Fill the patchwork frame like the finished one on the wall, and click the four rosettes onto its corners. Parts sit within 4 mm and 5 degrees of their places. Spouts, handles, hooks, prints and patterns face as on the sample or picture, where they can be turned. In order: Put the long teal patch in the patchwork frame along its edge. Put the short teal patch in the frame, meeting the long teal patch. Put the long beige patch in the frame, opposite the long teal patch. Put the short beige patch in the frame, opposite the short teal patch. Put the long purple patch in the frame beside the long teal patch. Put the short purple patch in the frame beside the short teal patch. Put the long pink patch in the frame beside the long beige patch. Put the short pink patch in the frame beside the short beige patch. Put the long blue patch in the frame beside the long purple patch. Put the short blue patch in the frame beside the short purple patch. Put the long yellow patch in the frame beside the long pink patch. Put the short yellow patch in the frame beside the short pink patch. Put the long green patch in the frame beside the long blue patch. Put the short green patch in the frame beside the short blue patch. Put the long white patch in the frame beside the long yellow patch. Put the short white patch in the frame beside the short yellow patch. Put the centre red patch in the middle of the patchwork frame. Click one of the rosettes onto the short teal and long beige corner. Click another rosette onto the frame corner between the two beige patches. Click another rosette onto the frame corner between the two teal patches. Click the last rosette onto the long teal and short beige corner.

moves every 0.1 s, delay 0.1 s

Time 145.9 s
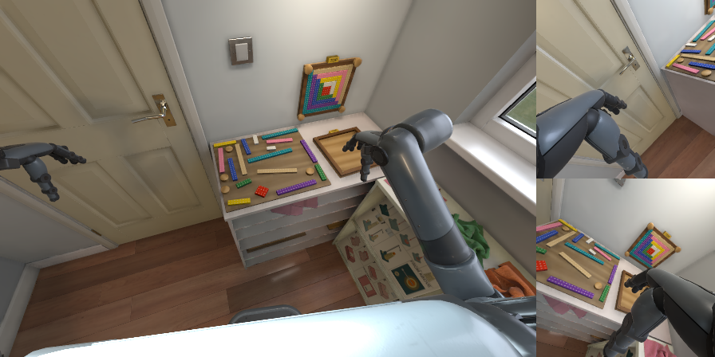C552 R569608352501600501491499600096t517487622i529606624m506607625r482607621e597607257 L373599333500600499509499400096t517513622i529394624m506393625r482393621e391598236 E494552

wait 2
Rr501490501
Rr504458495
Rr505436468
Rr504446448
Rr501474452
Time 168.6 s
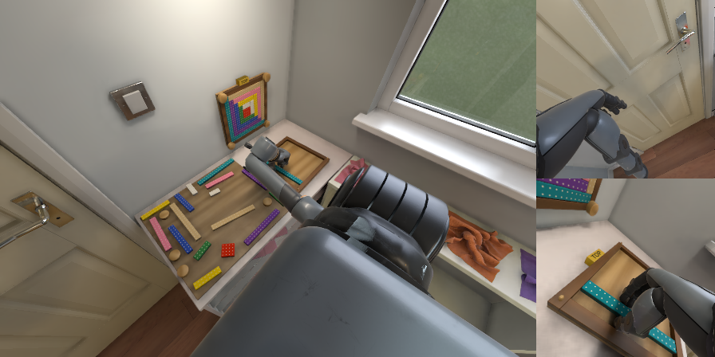C550 R515664406500600502567499574027t516524624i526569625m506568625r487541559e541616306 L340599217501600500576499435096t517513622i529394623m506393625r482393621e420598159 E450551

R505498497495500504500r500499505
R510497494490500507500r500499504e506498502
R512496493487500509500e507498504
R511496493488500509500r500500502e504498504
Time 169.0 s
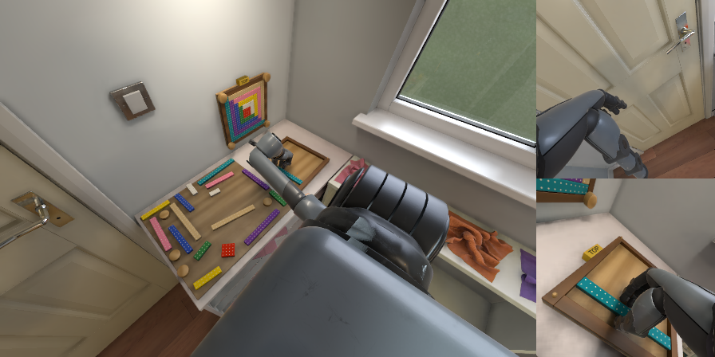C550 R518663403490599489566515573026t517525624i525568624m506568625r487541566e543616307 L340599217501600500576499435096t517513622i529394623m506393625r482393621e420598159 E450551

R506497495493500506500
R500498496497500502500
R495499494
R493500492
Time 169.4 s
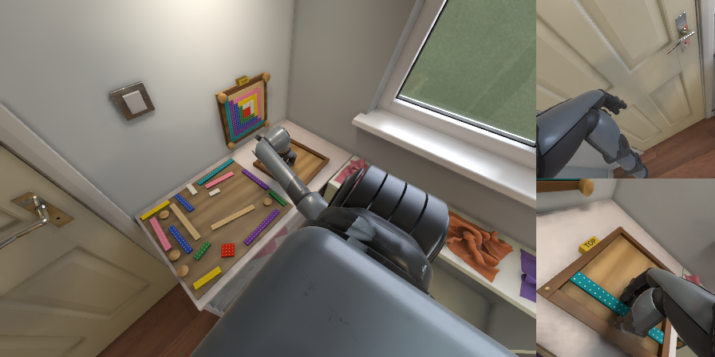C550 R519662401485597483565523572026t517525624i525568624m506568625r487541567e543616307 L340599217501600500576499435096t517513622i529394623m506393625r482393621e420598159 E450551

R493500491
R493500491
R494500493
R496500496
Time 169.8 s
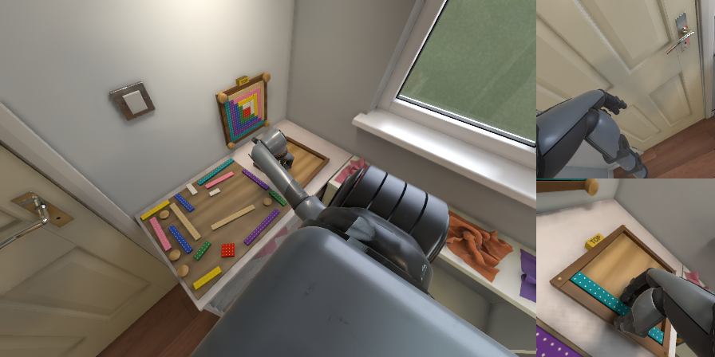C550 R516662397485597483565523572026t517525624i525568624m506568625r487541567e542617305 L340599217501600500576499435096t517513622i529394623m506393625r482393621e420598159 E450551

R498501498
R499501499
R501501501
R502500503m500498500
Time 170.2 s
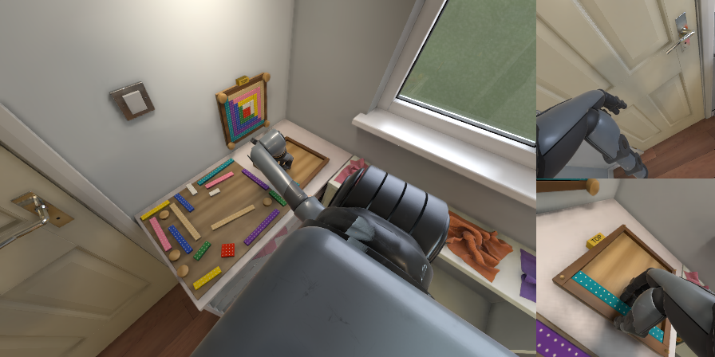C550 R515662397485597483565523572027t517525624i526569625m506569625r487541567e542617304 L339599217501600500576499435096t517513622i529394623m506393625r482393621e420598159 E450551

R502500503i500499500m500498499
Rm500499500
hold
Rm500501500
R500498500500499500500
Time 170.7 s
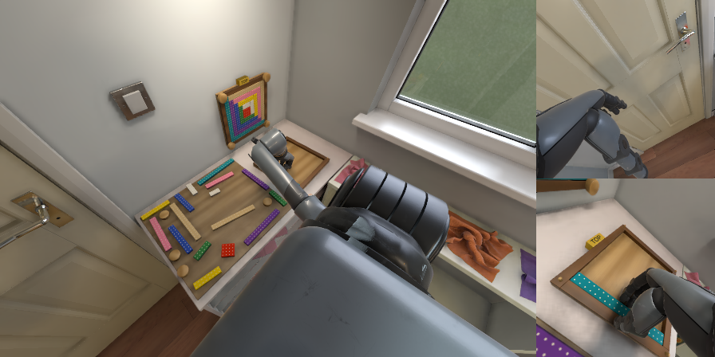C550 R516662398485597483565523572026t517525624i525568625m506567625r487541567e542617305 L340599217501600500576499435096t517513622i529394623m506393625r482393621e420598159 E450551

R499491500500498500500
R497484500501496500500
R489482500501490499500
R480485500502485498500t500499500i500502500m500501500
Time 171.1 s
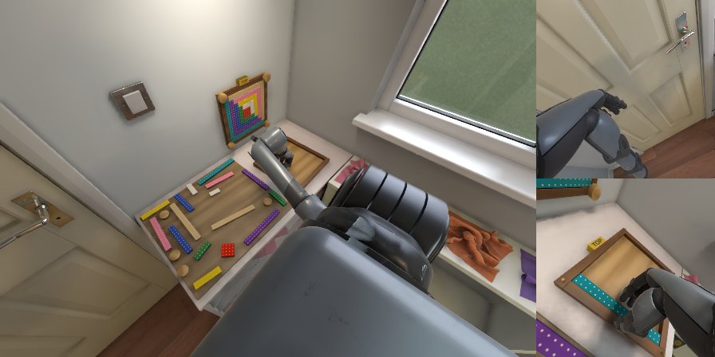C550 R515657398486598483562522576026t517525624i525568625m506568624r487541567e543617305 L340599217501600500576499435096t517513622i529394623m506393625r482393621e420598159 E450551

R474489500502482499500
R472493500502482499500m500501500
R471495500502482499500
R471497500503482500500
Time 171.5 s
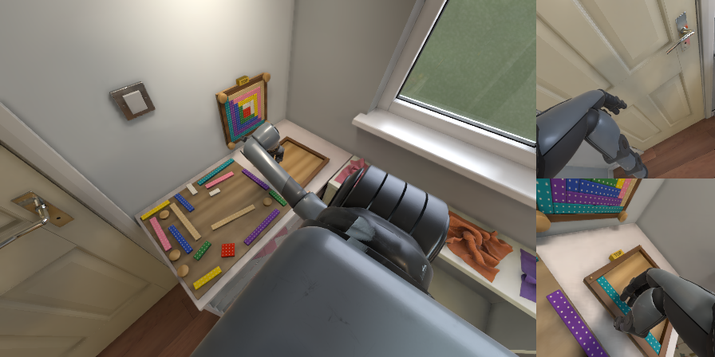C550 R504653398493598483540518590029t517524624i526570625m506569624r487541567e542616307 L340599217501600500576499435096t517513622i529394623m506393625r482393621e420598159 E450551

R471498500503483500500
R471499500502483500500
R471500500502482500500
R471500500503482500500e500496508
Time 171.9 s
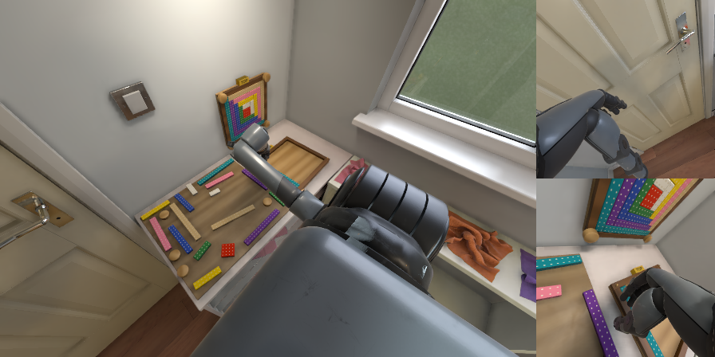C550 R491653399498599485515515598029t517524624i526570625m506569624r487541567e541615310 L340599217501600500576499435096t517513622i529394623m506393625r482393621e420598159 E450551

R471499501503483500500
R472500500502483501500
R472500500502483501500
R471499500503482501500
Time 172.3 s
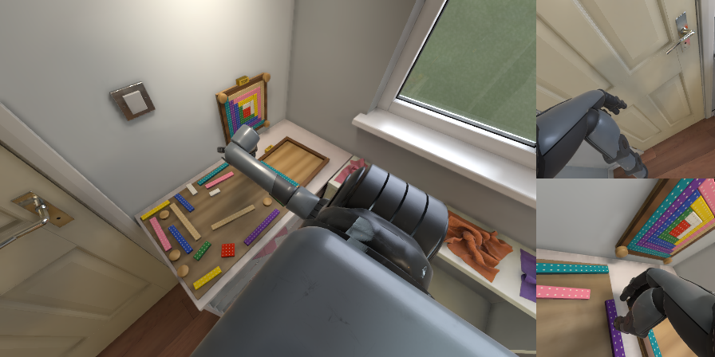C550 R479653399502599489488511599029t517524624i526570625m506569624r487541567e539613313 L340599217501600500576499435096t517513622i529394623m506393625r482393621e420598159 E450551

R472500500503482501500
R472500500503483501500
R472500500502483501500
R472501500502483502500
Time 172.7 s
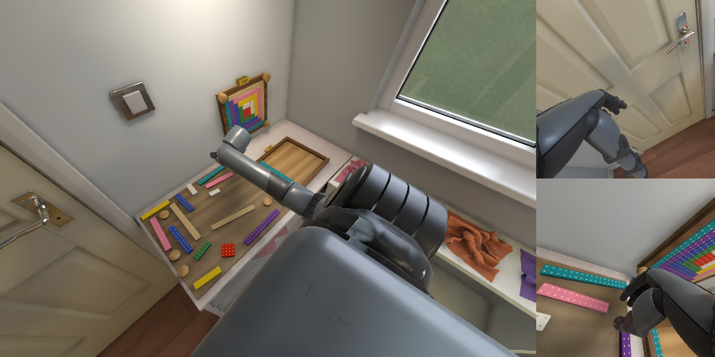C550 R466653400504600494463507593029t517524624i526570625m506569624r487541567e536611317 L340599217501600500576499435096t517513622i529394623m506393625r482393621e420598159 E450551

R472501500502482502500
R472501500502482502500
R473503500502483502500
R474505500502483502500
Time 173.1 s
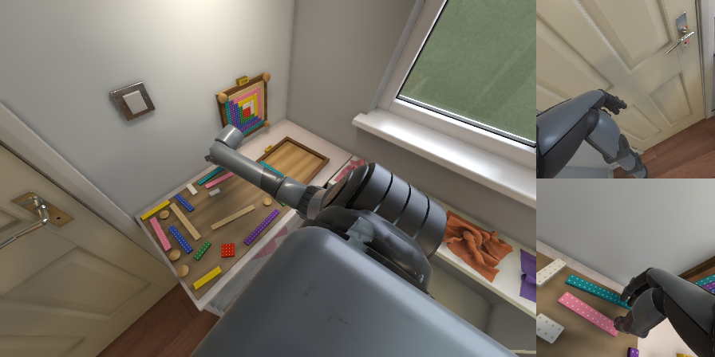C550 R455653400503600497442504581029t517524624i526570625m506569624r487541567e533609321 L340599217501600500576499435096t517513622i529394623m506393625r482393621e420598159 E450551

R479507500502486502500
R486508500501490502500
R493507500500494501500
R498503500
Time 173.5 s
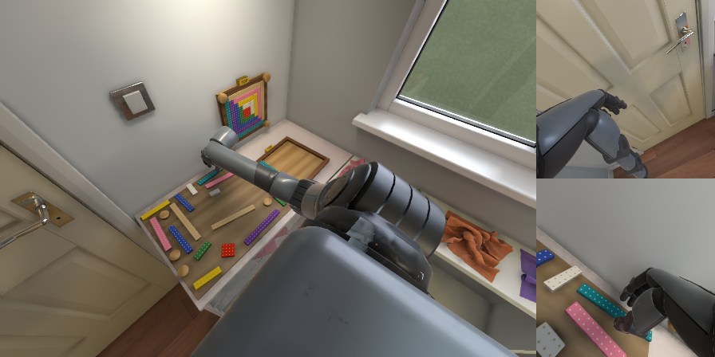C550 R446656401501600500425500566029t517524624i526570625m506569624r487541567e529607324 L340599217501600500576499435096t517513622i529394623m506393625r482393621e420598159 E450551

hold
R501501499
hold
hold
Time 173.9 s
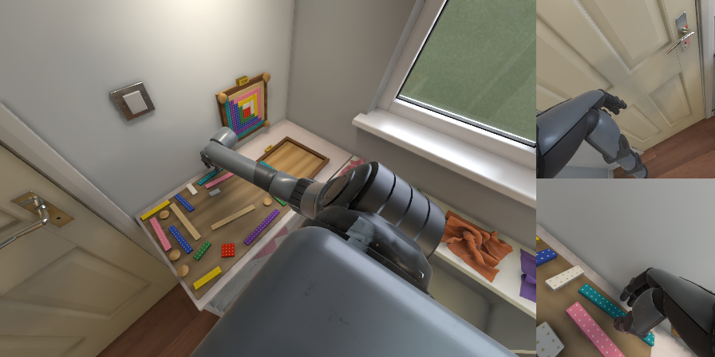C550 R445657400501600500425500566029t517524624i526570625m506569624r487541567e529607324 L340599217501600500576499435096t517513622i529394623m506393625r482393621e420598159 E450551

hold
R499506501
R498512502
R498513501
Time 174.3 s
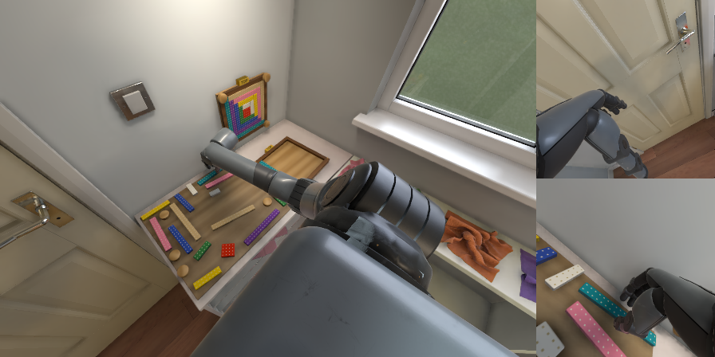C550 R445660401501600500425501566029t517524624i526570625m506569624r487541567e527607324 L340599217501600500576499435096t517513622i529394623m506393625r482393621e420598159 E450551

R499512501
R500509501501501500500
R500506500t500504500i500497500m500498500
Rt500507500i500495500m500495500
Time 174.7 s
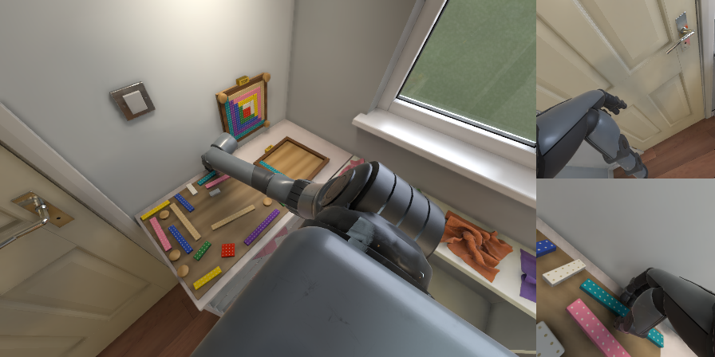C550 R445664401501600501425500566028t517525624i526569625m506569624r487541567e526607324 L340599217501600500576499435096t517513622i529394623m506393625r482393621e420598159 E450551

R500502500
R500501500t500506500i500495500m500495500
Rt500501499i500495500m500498500
Rt500504499i500499500
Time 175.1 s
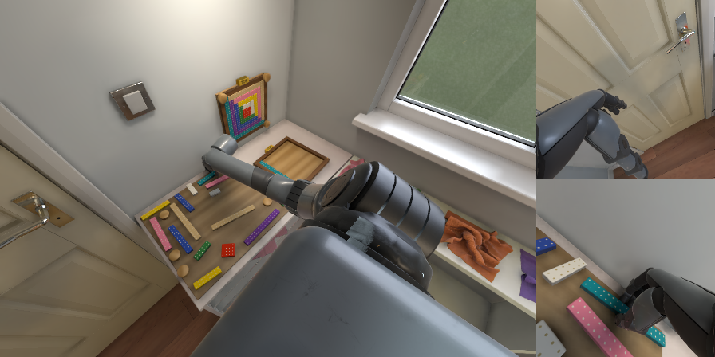C550 R445664401501600501425500566019t517529624i525565625m506565625r487541567e526607323 L340599217501600500576499435096t517513622i529394623m506393625r482393621e420598159 E450551

Rt501508498i500498499m500498499r500500498
Rt501513496i500497498m500496498r500500497
Rt501512497i500496498
R500498500i500494499m500494498r500500497
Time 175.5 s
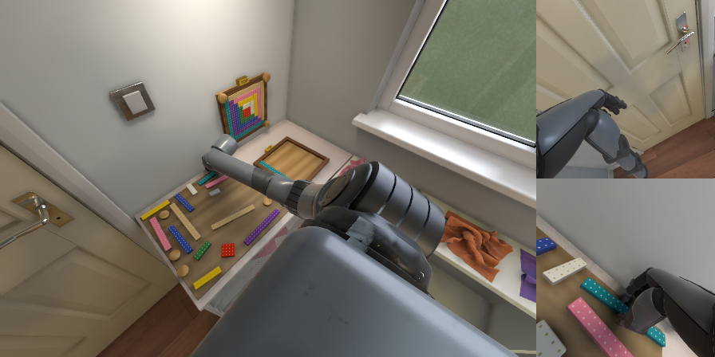C550 R445665401501600501425500566017t517532623i525566624m506565624r487541564e526607323 L340599217501600500576499435096t517513622i529394623m506393625r482393621e420598159 E450551

R500490500r500500497
R503481500
R515475501r500500497
R530474502
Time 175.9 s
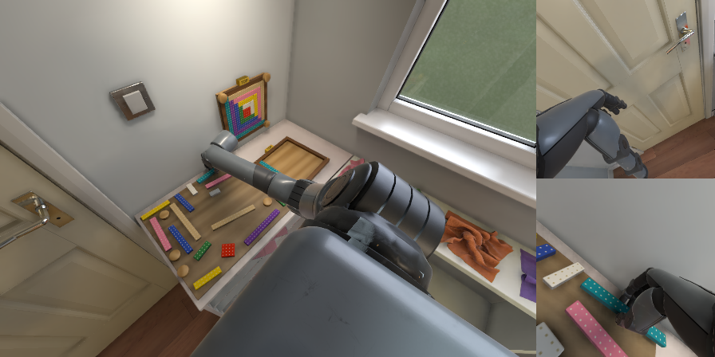C550 R447657401501600501425500567017t517531624i525565625m506564624r487541561e530607324 L340599217501600500576499435096t517513622i529394623m506393625r482393621e420598159 E450551

R543480502
R552489502m500495498r500501497
R555496502499500500500
R555499503
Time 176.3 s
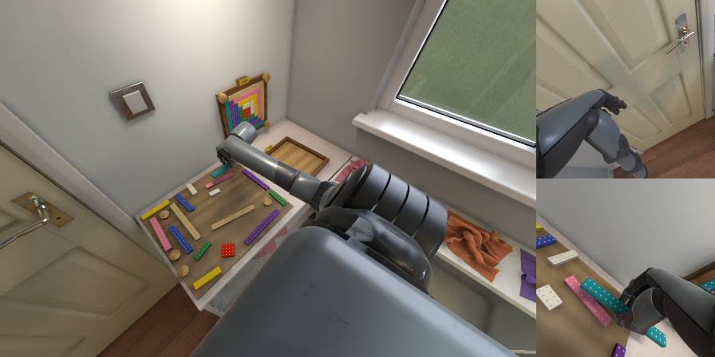C550 R468651401501600501425500567017t517531624i525565625m506564624r487541558e547607321 L339599217501600500576499435096t517513622i529394623m506393625r482393621e420598159 E450551

R554500503
R554500503r500501499
R554500503
R555500502
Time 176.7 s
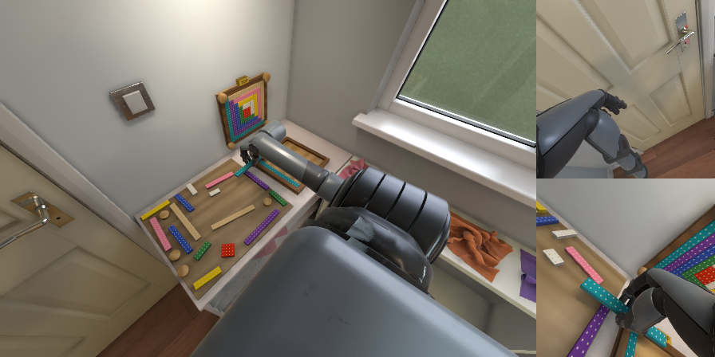C550 R492651402501600501425500566017t517531624i525565625m506564624r486542557e564605315 L340599217501600500576499435096t517513622i529394623m506393625r482393621e420598159 E450551

R555501502
R555501503499500500500
R554500503
R554500503
